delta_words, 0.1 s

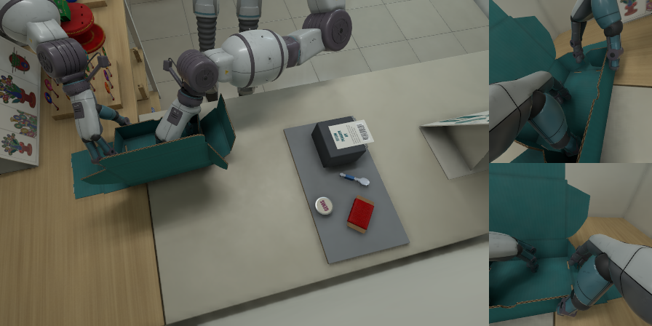R -320 756 391, 44 90 -5, -13 0 -99, 93, tips 19 2 154, 30 108 157, 5 123 155. L -172 791 404, -1 100 -1, 51 1 86, 97, tips 21 1 153, 30 -116 155, 5 -117 154. Base. Camera 1633, 4 92 40, 100 -4 0

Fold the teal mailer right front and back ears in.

R right 1 down 3 near 5 tipaway 0 close 15t504515501i499505500m501492501 L right 1 down 12 away 1 tipaway 0 close 3t501497501i500500500m501501501 B500500500
